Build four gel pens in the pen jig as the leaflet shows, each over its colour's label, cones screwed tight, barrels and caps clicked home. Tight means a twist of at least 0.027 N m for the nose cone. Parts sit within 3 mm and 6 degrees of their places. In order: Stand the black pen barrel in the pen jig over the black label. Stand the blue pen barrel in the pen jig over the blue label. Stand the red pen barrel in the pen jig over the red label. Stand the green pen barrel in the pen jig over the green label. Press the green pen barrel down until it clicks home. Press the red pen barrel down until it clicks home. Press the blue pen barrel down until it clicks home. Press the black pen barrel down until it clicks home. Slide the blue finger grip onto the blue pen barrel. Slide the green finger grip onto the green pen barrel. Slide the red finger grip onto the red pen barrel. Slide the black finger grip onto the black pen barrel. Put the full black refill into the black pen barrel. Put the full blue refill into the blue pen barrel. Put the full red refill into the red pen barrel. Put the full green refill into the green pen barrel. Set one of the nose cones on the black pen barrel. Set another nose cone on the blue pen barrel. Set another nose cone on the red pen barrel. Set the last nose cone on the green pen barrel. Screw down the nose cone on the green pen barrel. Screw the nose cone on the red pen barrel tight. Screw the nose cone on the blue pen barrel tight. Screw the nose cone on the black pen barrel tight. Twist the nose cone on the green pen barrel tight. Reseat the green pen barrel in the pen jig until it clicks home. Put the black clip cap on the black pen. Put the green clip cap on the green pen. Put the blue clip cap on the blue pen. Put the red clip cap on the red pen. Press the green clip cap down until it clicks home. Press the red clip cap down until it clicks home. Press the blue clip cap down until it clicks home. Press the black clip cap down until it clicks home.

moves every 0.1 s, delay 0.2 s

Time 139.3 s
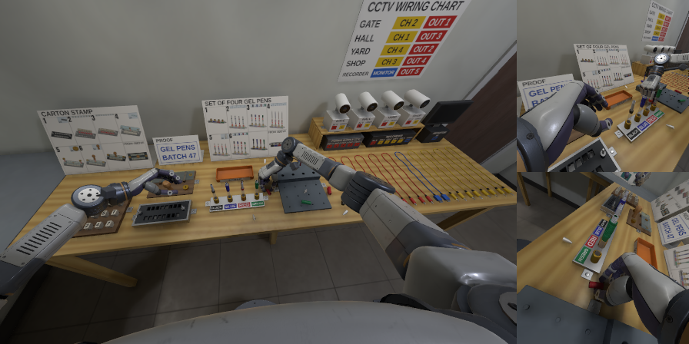C549 R511665363503597475401500490007t516531625i516561626m506544574r490540566l478539560e571599313 L426630342572568511486530406024t515473624i521434626m504434626r488433622l473431609e369599235 E493549

Rt499505498i500496498m500500499r500500499l500500499
Rm500500498r500500498l500500498
Rm500500497r500500497
Rt500505499l501501498
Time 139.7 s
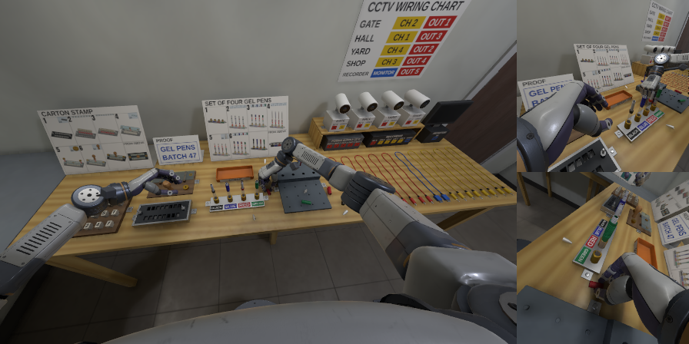C549 R511665363503597475401500490003t515533625i516558626m506544574r490541566l478539559e571599313 L426630342572568511486530406024t515473624i521434626m504434626r488433622l473431609e369599235 E493549

hold
hold
R498486500
R497472500502500500500
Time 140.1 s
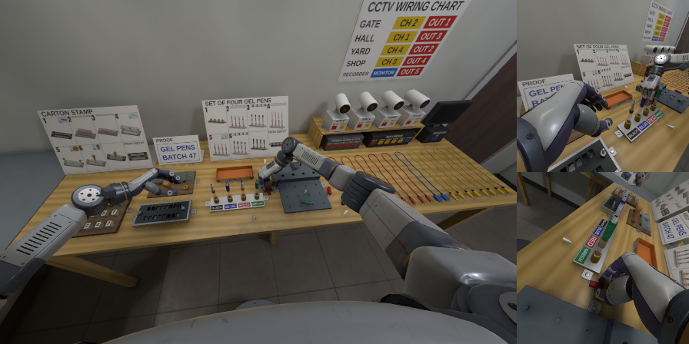C549 R511665363503597475401500490004t515533625i516559625m506544571r491541563l479540557e571599313 L426630342572568511486530406024t515473624i521434626m504434626r488433622l473431609e369599235 E493549

R493465501509501501500e525489500
R490470500515501502500e529491496
R486473500518501503500
R485474501519501503500
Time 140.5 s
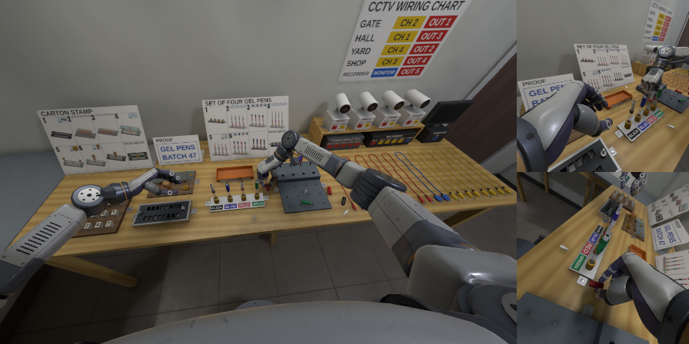C549 R508653363502599485400501490003t515533625i516559625m506544571r491541563l479540557e579596312 L426630342572568511486530406024t515473624i521434626m504434626r488433622l473431609e369599234 E493549

R485475501519501503500
R485475501519501503500
R485475500519500504500
R485475499519500504500
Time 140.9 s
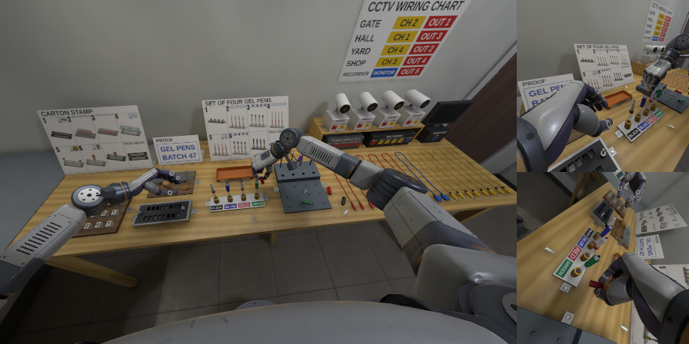C549 R502643365498599512400499492003t515533625i516559625m506544571r491541563l479540557e587594310 L426630342572568511486530406024t515473624i521434626m504434626r488433622l473431609e369599234 E493549

R485478498519501503500
R485481495519501503500
R487485492519501503500
R489489490519500503500
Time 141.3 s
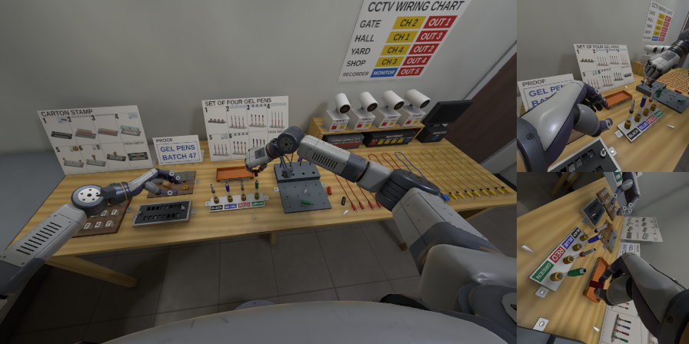C549 R495633365494592538400497492003t515533625i516559625m506544571r491541563l479540557e591593308 L426630342572568511486530406024t515473624i521434626m504434626r488433622l473431609e369599234 E493549

R491493489519500503500
R492495488519501504500
R492497487519501504500
R492499486519500504500
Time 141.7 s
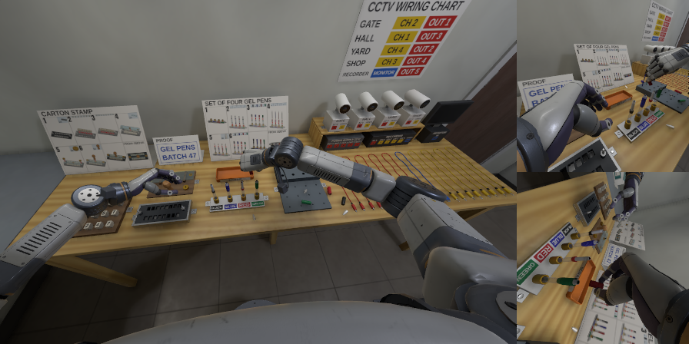C549 R492629362491580559400495492003t515533625i516559625m506544571r491541563l479540557e593596305 L426630342572568511486530406024t515473624i521434626m504434626r488433622l473431609e369599234 E493549

R493500485519500503500
R493500484519500503500
R492500484520501503500
R492500484520501504500
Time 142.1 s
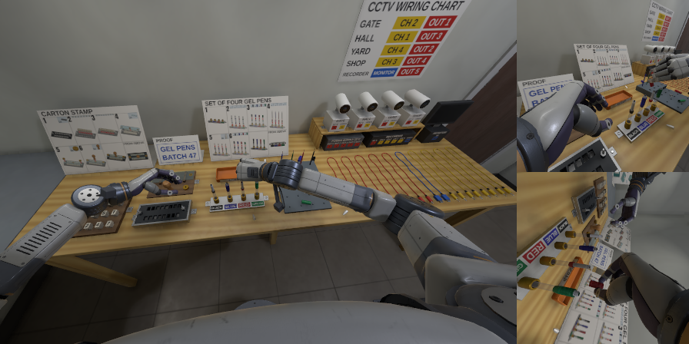C549 R488628357488562578401493491003t515533625i516559625m506544571r491541563l479540557e595605298 L426630342572568511486530406024t515473624i521434626m504434626r488433622l473431609e369599234 E493549

R493501484519500504500
R494501485518500503500
R495501488515500502500
R496501492511501502500e494516479
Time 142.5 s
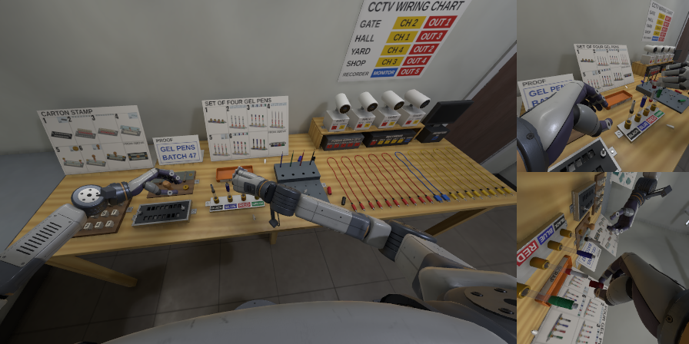C549 R485627351486538591401490489003t515533625i516559625m506544571r491541563l479540557e593618286 L426630342572568511486530406024t515473624i521434626m504434626r488433622l473431609e369599234 E493549

R498501496506501501500
R499500499
R500500500501500500500
hold
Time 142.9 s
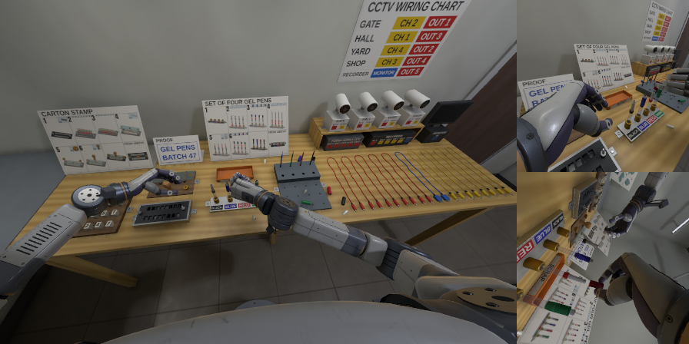C549 R484627348486526596401490488003t515533625i516559625m506544571r491541563l479540557e591625277 L426630342572568511486530406024t515473624i521434626m504434626r488433622l473431609e369599234 E493549

hold
hold
hold
R501503501500500503500
R501506502499500505500
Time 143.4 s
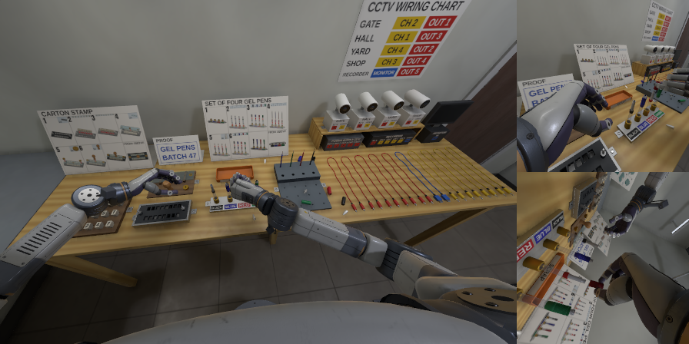C549 R484627348486525596401490488003t515533625i516559625m506544571r491541563l479540557e591625277 L426630342572568511486530406024t515473624i521434626m504434626r488433622l473431609e369599234 E493549

R501507501
R500505501
R500504500
R500504500
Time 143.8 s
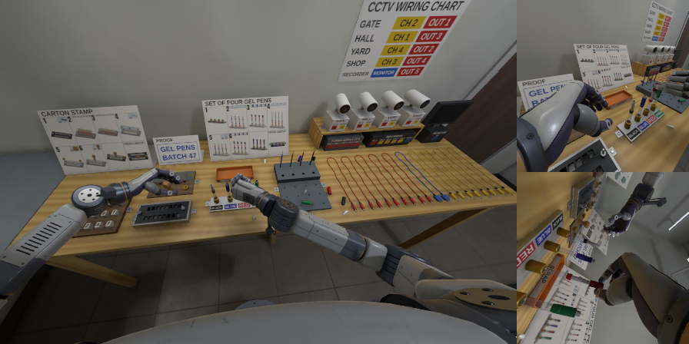C549 R484629349485526595402485488003t515533625i516559625m506544571r491541563l479540557e590627274 L426630342572568511486530406024t515473624i521434626m504434626r488433622l473431609e369599234 E493549

hold
hold
R500501500
hold
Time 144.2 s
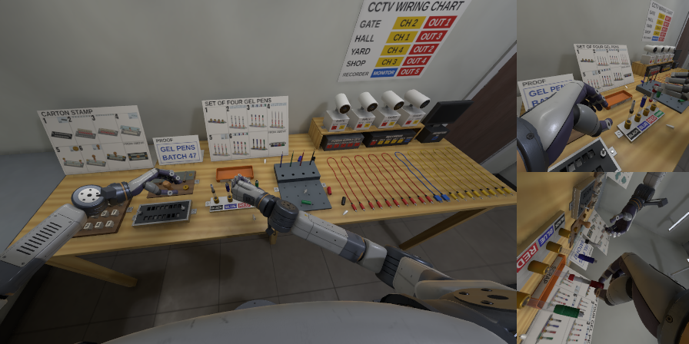C549 R484630349485525596402485488003t515533625i516559625m506544571r491541563l479540557e590627273 L426630342572568511486530406024t515473624i521434626m504434626r488433622l473431609e369599235 E493549

hold
hold
hold
R500513500
R500523500
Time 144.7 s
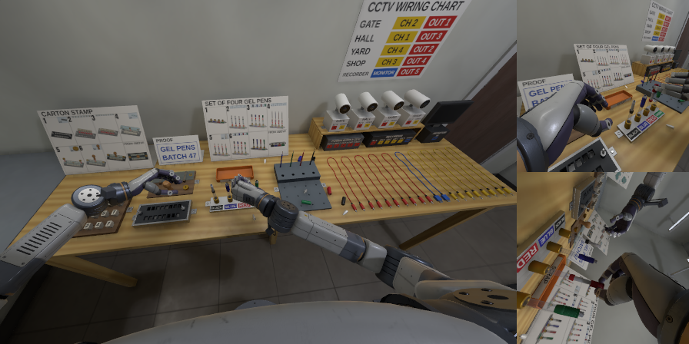C549 R484630349485525596402485488003t515533625i516559625m506544571r491541563l479540557e590627273 L426630342572568511486530406024t515473624i521434626m504434626r488433622l473431609e369599234 E493549

R500524500
R500516500
R500509500
hold
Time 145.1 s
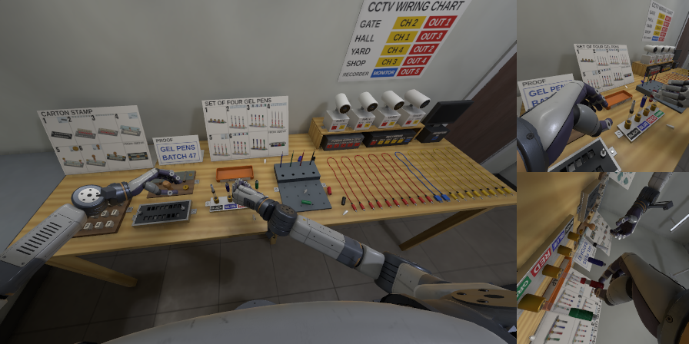C549 R484637348485526595402485488003t515533625i516559625m506544571r491541563l479540557e589630269 L426630342572568511486530406024t515473624i521434626m504434626r488433622l473431609e369599234 E493549

hold
Rt501503499i500497499m500500499r500500499
Rt500501500i500499500r500500499
Rt500499500i500501500m500500501r500500501
Rt500497500i500503500m500500501r500500501
Rt500495500i499505500
Rt500494500i499507500m500500501r500500501l500499501
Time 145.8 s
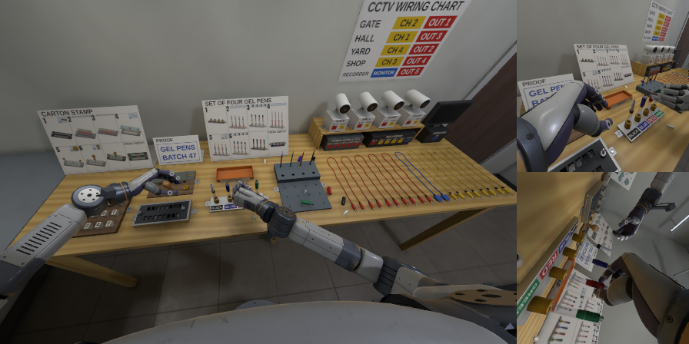C549 R484639348485525595402485488005t514532625i516560625m506544572r491540563l479540557e588631268 L426630342572568511486530406024t515473624i521434626m504434626r488433622l473431609e369599234 E493549

Ri499505500r500500502l500500502
Rt501498500m500499501l500500502
Ri500501500m500499501l500500501
Rl500499501
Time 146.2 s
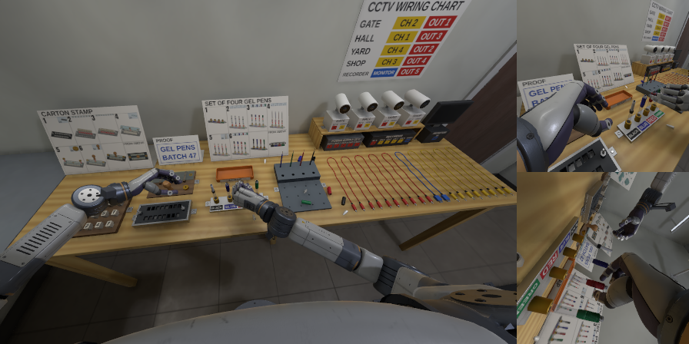C549 R484639349485526595402485488014t515526625i515566625m506544573r491540565l479540559e588631268 L426630342572568511486530406024t515473624i521434626m504434626r488433622l473431609e369599234 E493549

Rm500500501r499500501
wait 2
R500485500t500501500
R500472500
R500470500
R500478500
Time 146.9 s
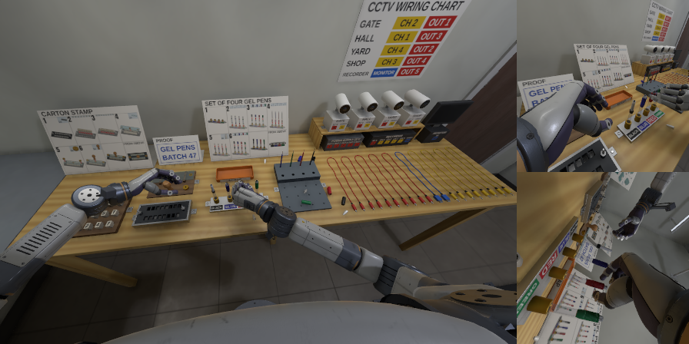C549 R484635349485525596402485488014t515527625i515567625m506544574r490540566l479539560e589629271 L426630342572568511486530406024t515473624i521434626m504434626r488433622l473431609e369599234 E493549

R500488500
hold
hold
hold
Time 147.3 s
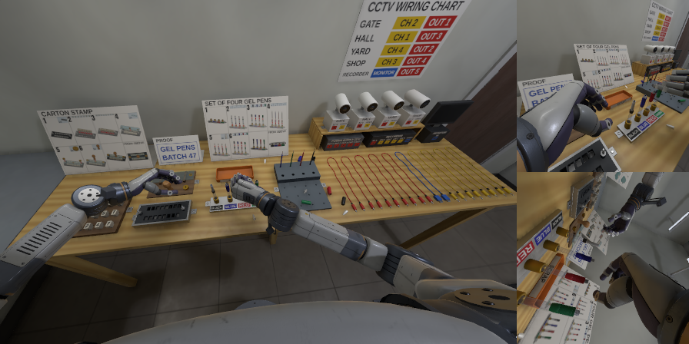C549 R484628348485526595402485488013t515527625i515567625m506544574r490540566l479539560e591626275 L426630342572568511486530406024t515473624i521434626m504434626r488433622l473431609e369599234 E493549

Rt500499500i500502501
Rt499491501i500512502m499501509
Rt499477502i502524502m498512533
Rt500469500i506531499m498541547
Rt501471497i505523497m500554538
Ri506514496m502546515
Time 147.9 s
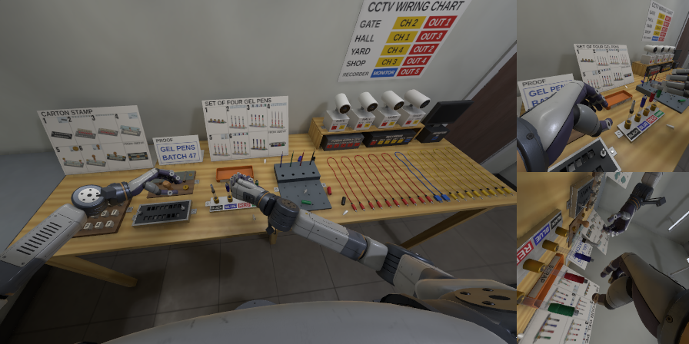C549 R484628349485525596402485488042t514511627i516587628m505549600r490540566l479539560e591626275 L426630342572568511486530406024t515473624i521434626m504434626r488433622l473431609e369599234 E493549

Ri504506498m502526501
hold
Rm500504499
hold
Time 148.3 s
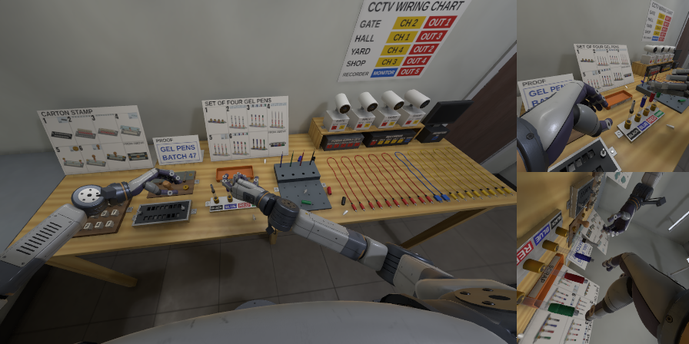C549 R484628349485525595402485488096t515488623i523603625m506605626r490540566l479539560e591626275 L426630342572568511486530406024t515473624i521434626m504434626r488433622l473431609e369599234 E493549

hold
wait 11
R511488508496501503500t500515501i500491500m500489500
R522476517491502506500t500517501i500490500m500487500
R531472524488504509500t500514500i500490499m500488500
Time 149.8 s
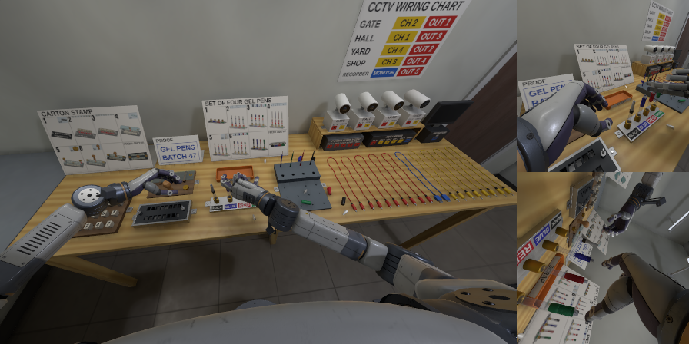C549 R484628349485526595402485488096t515489623i524602625m506606625r490540566l479539560e591626275 L426630342572568511486530406024t515473624i521434626m504434626r488433622l473431609e369599234 E493549

R534476525486504510500t500512500i500491499m500488500
R532484523485505510500t499515500i500488500m500488500
R530489522484506510500t499515500i500487500m500488500
R528496521484507510500t500511500i500487500m500488500
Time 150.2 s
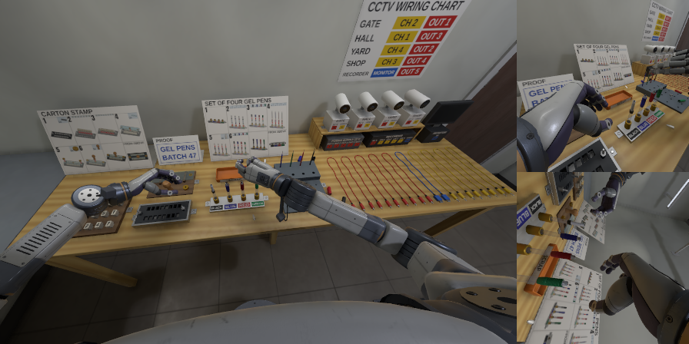C549 R497618358485540590404471497063t515509624i523587625m506588625r490540566l479539560e600617281 L426630342572568511486530406024t515473624i521434626m504434626r488433622l473431609e369599234 E493549

R528497522485508510500t500509500i500488500m500488500
R529499521484508509500t500507500i500490500m500488500
R529498522484509509500t500501500i500499500m500499500r500500499l500500499
R529498522484509508500t500502500i500497500m500497500r501500500l501500500
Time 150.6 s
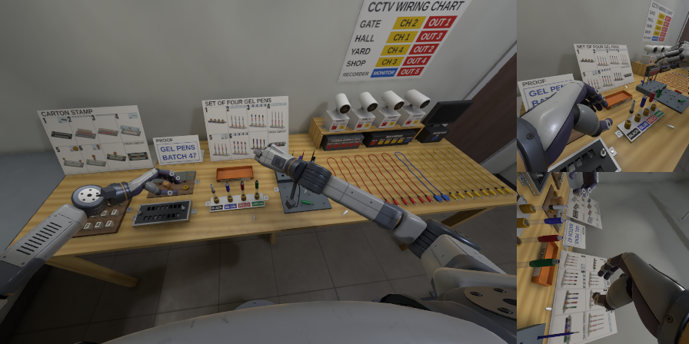C549 R508617366487557581410459514032t515524624i523570625m506572625r490540566l479539560e607610283 L426630342572568511486530406024t515473624i521434626m504434626r488433622l473431609e369599234 E493549

R528499522485510508500i500498500r500500499l500500499
R528498522485510507500i500498500r500500498l500501499
R528498522485511507500t500502500i500499500r500500501l500501500
R529498522485511506500t500503500i500499500m500499500r500500499l501500499
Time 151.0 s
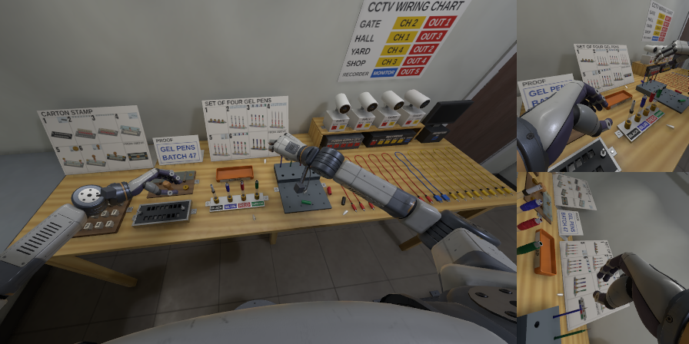C549 R520617374489572568418455535026t515527624i523567625m506568625r490540565l479539559e611603285 L426630342572568511486530406024t515473624i521434626m504434626r488433622l473431609e369599234 E493549

R528499521485511506500t501500500r500500501l500499501
R529498522485512505500t500499500r500500501
R528499522485512504500l500500501
R528499522485513504500
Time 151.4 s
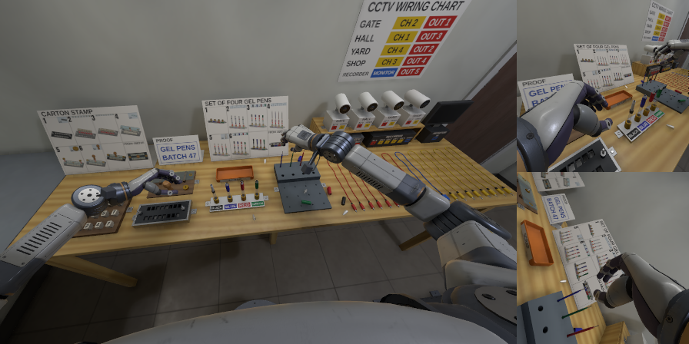C549 R534617384492586550431459559023t515528624i523566625m506567625r490540566l478539559e613597288 L426630342572568511486530406024t515473624i521434626m504434626r488433622l473431609e369599234 E493549

R527499522486513503500
R528499522486513502500
R529499523486513502500
R529499523486514502500
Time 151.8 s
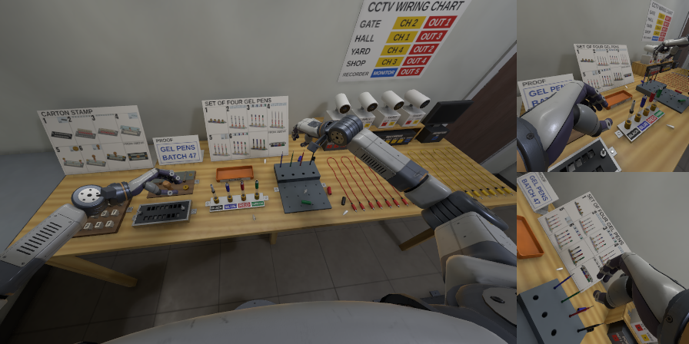C549 R545617392495594533445470578024t515527624i523566625m506567625r490540566l479539560e611593293 L426630342572568511486530406024t515473624i521434626m504434626r488433622l473431609e369599234 E493549

R527500523486514501500
R526502521486514499500
R524506520486513499500
R525515519489512499500
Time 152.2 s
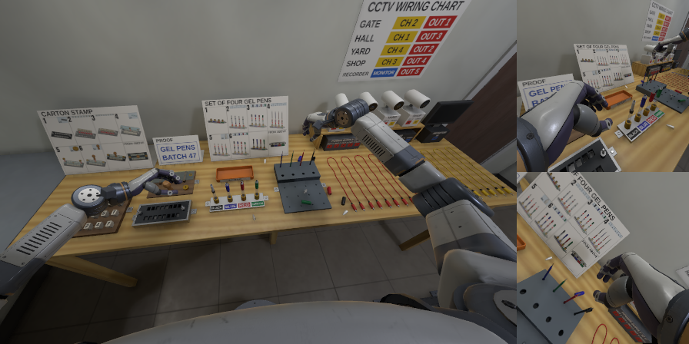C549 R557617400497599514462486592024t515527624i523566625m506567625r490540566l479539560e606589301 L426630342572568511486530406024t515473624i521434626m504434626r488433622l473431609e369599234 E493549

R524526519492509499500
R522539516
R518547513498502499500e489508504
R516553511e488511502
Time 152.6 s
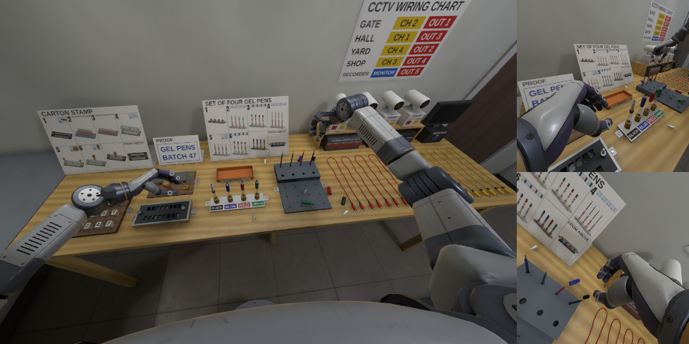C549 R565625407499600501474498596024t515527624i523566625m506567625r490540566l479539560e601588305 L426630342572568511486530406024t515473624i521434626m504434626r488433622l473431609e369599234 E493549

R514550510
R510540507
R508528505
R504514503
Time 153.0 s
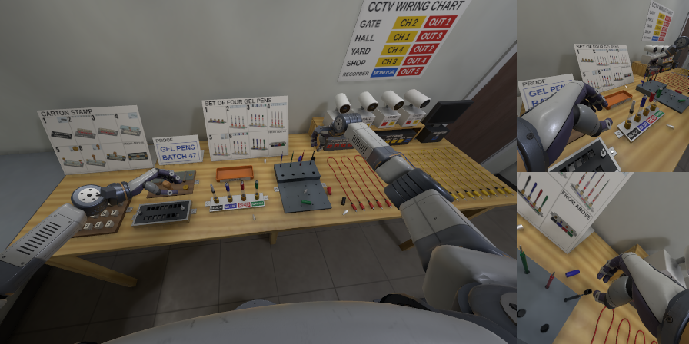C549 R572645411499600500475500597024t515527624i523566625m506567625r490540566l479539560e595592307 L426630342572568511486530406024t515473624i521434626m504434626r488433622l473431609e369599234 E493549

R501505501
R499500500
hold
hold
